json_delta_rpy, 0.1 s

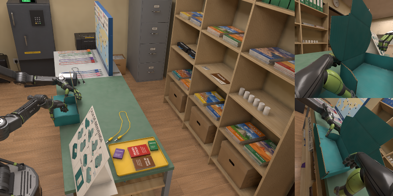R 473 -153 962, 9 9 -99, 68 72 13, 71, tips 15 4 125, 21 90 126, 4 90 125, -12 90 122, -27 92 108. L 581 116 888, -12 -80 -59, -78 44 -44, 96, tips 20 13 123, 21 -106 124, 4 -106 125, -12 -107 121, -28 -103 103. Base. Camera 480 -1515 1899, 35 78 -52, 93 -36 7

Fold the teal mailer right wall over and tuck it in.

{"right": {"position": {"x": -3.0, "y": 2.5, "z": -0.3}, "rotation": {"roll": 0.0, "pitch": -0.1, "yaw": -4.0}, "grip": 0.74}}
